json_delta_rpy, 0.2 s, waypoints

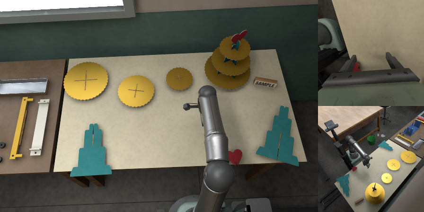R -17 -426 111, -5 23 -97, 0 -97 -23, 89. Base. Camera 183 52 1314, 1 -44 -90, -100 4 -3

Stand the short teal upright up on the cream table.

{"arm": {"position": {"x": 58.5, "y": 10.5, "z": -1.5}, "rotation": {"roll": 7.6, "pitch": -6.5, "yaw": -10.5}, "grip": 0.76}, "base": {"forward": 0.1, "left": 0.0, "turn_left": 0.0}}
